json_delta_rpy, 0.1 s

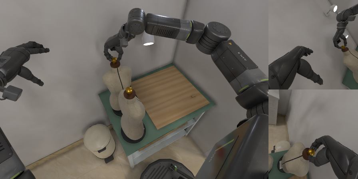R 620 -139 1185, 5 0 -100, 87 48 4, 21, tips 15 30 123, 24 67 125, 6 65 124, -10 40 60, -21 40 55. L 644 145 1317, 33 -47 -82, -47 67 -58, 96, tips 15 12 123, 21 -106 124, 4 -106 125, -13 -107 122, -28 -104 102. Base. Camera 164 170 1640, 44 -41 -80, -72 -70 -3

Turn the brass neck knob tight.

{"right": {"position": {"x": -0.2, "y": 0.3, "z": -0.3}, "rotation": {"roll": -0.1, "pitch": -0.1, "yaw": -10.3}, "grip": 0.06, "thumb": {"thumb_x": -0.1, "thumb_y": 1.6, "thumb_z": -0.6}, "middle": {"middle_x": -0.5, "middle_y": -1.3, "middle_z": -0.4}, "ring": {"ring_x": 0.1, "ring_y": 0.4, "ring_z": -1.5}, "little": {"little_x": -0.3, "little_y": 1.1, "little_z": -1.3}}, "left": {"position": {"x": 0.3, "y": 0.3, "z": -0.2}}}
